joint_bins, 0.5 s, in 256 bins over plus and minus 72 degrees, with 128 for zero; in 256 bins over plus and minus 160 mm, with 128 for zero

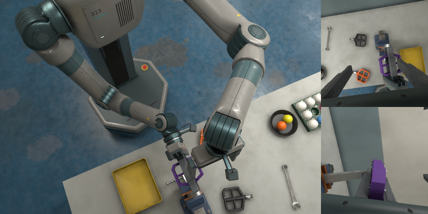R joints 17 -8 -23 103 -55 -46 150, 758 -99 254, 98 -21 0, -6 -27 96, 18. L joints 90 6 -69 72 -107 102 49, 727 -27 373, 21 -4 -98, -21 -98 0, 128. Torso joints 767. Camera 700 -203 1196, -26 18 -95, 58 82 0

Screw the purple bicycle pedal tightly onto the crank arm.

136 144 110 128 131 110 72 66 128 128 128 128 128 128 128 254 128
